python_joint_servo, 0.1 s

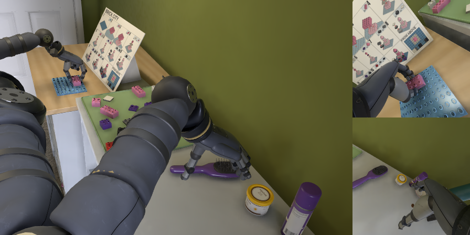R joints 67 109 -56 135 -108 73 -119, 370 -449 1051, 0 0 -100, 88 -48 0, 96, tips 15 -12 123, 21 106 124, 4 106 125, -13 107 122, -28 104 102. L joints 17 58 -11 85 70 -59 -19, 547 467 832, 0 0 -100, -96 30 0, 25, tips 15 -26 124, 24 -66 125, 6 -67 125, -10 -43 56, -22 -42 51. Torso joints 677. Base. Camera -37 -701 1492, 62 56 -56, 71 -70 9
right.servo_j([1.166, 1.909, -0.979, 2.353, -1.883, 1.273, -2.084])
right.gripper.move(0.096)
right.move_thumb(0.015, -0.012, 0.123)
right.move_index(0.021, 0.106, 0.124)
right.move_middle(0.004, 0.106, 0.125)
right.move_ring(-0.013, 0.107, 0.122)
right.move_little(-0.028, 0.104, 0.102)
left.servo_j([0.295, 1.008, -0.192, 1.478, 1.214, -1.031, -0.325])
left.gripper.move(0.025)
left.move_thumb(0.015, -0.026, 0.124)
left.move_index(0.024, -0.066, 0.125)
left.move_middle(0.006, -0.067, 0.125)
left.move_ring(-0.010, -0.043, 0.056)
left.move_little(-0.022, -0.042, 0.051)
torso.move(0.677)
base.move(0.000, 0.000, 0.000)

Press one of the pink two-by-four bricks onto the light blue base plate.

right.servo_j([1.166, 1.907, -0.978, 2.352, -1.883, 1.275, -2.084])
left.servo_j([0.300, 1.005, -0.195, 1.470, 1.224, -1.034, -0.348])
left.gripper.move(0.010)
left.move_thumb(0.018, -0.065, 0.107)
left.move_index(0.021, -0.045, 0.118)
left.move_middle(0.005, -0.048, 0.117)
